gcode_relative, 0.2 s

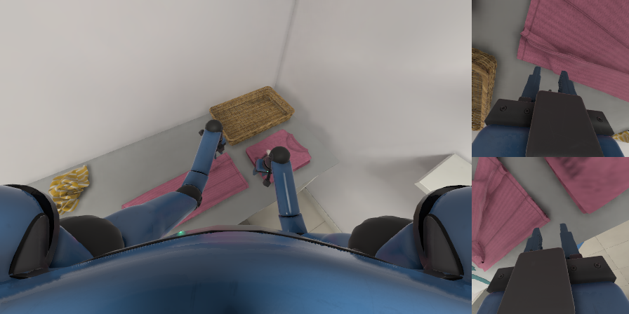R 427 -117 954, 12 22 -97, -2 -98 -22, 36. L 557 107 920, -1 4 -100, -72 69 4, 36. Base. Head 0 60. Camera 97 0 1686, 50 0 -87, 0 -100 0

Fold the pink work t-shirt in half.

T1 G91 G1 X-2.8 Y13.4 Z-8.5 A-1.7 B1.1 C7.1 S36.4
T2 G91 G1 X11.9 Y-9.8 Z-0.4 A0.5 B0.5 C-3.5 S36.1
